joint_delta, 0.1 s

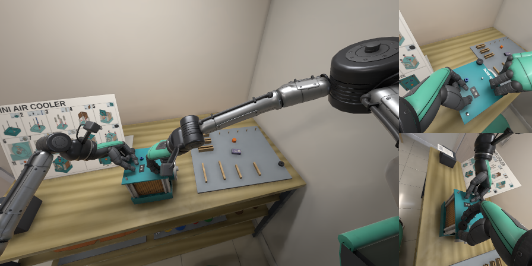R joints 102 31 -120 112 64 -32 39, 409 25 170, 1 0 -100, 55 84 0, 26, tips 15 26 124, 24 67 125, 6 66 125, -10 42 56, -22 42 51. L joints 22 31 -17 100 63 -79 24, 460 122 166, -36 -53 -77, -93 26 25, 6, tips 15 -32 124, 16 -61 124, 6 -44 74, -10 -40 66, -22 -39 59. Torso joints 371. Base. Head -14 41. Camera 87 -21 616, 72 -18 -67, -23 -97 0

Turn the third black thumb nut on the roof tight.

R501497499491518506486507t500497500i500503500m500503500r500499504l500498505 L499496489482491501494517t500500500i492467501m499500500r500500499l501500500 B500500500 E500500
